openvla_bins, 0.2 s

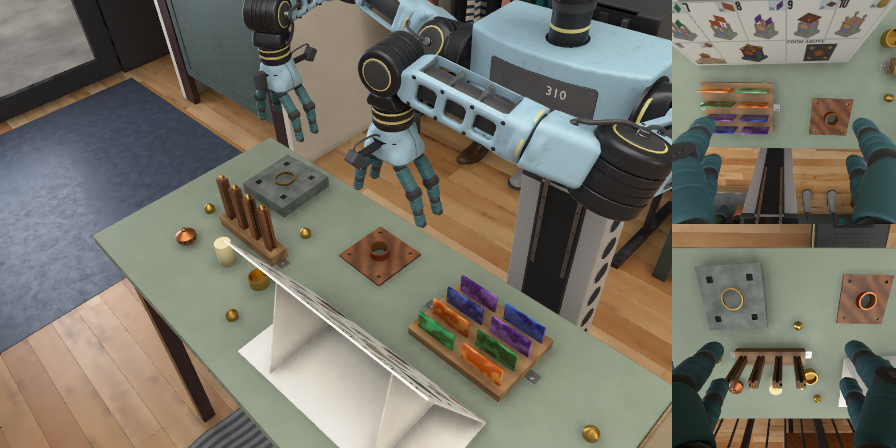R -98 -209 1161, 10 73 68, 67 45 -59, 103, tips 19 -59 132, 19 60 132, -19 60 132, -19 -60 132. L 94 -46 898, 10 73 67, -67 -45 59, 112, tips 19 66 131, 19 -66 131, -19 -66 131, -19 66 131. Base. Camera 895, -10 -73 -67

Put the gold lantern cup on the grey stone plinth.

117 149 119 128 128 128 194 128 133 128 128 124 128 128 124 128 128 132 128 128 128 128 128 128 128 255 128 128 128 128 128 128 128 128 128 128 128 128 128 128 128
